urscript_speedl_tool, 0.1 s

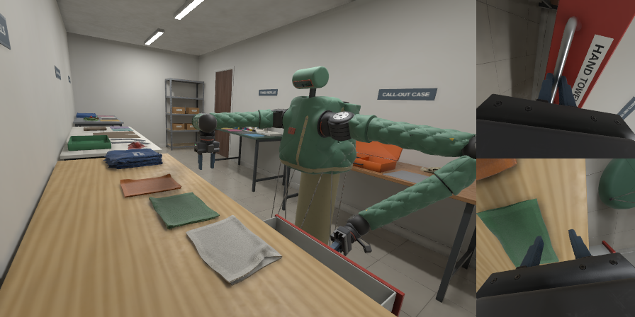R -137 300 1036, 0 100 0, 84 0 55, 50. L 391 564 767, -77 40 -50, -33 -92 -22, 14. Base. Camera 1264, 1 24 97, 100 -6 0

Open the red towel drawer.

speedl(in_tool([0.000, 0.000, 0.000, 0.00, 0.00, 0.00]), a=5) # right
rq_move(138) # right
speedl(in_tool([0.001, -0.038, -0.085, 0.00, 0.00, 0.00]), a=5) # left
rq_move(255) # left
set_base([0.000, 0.000, 0.00])
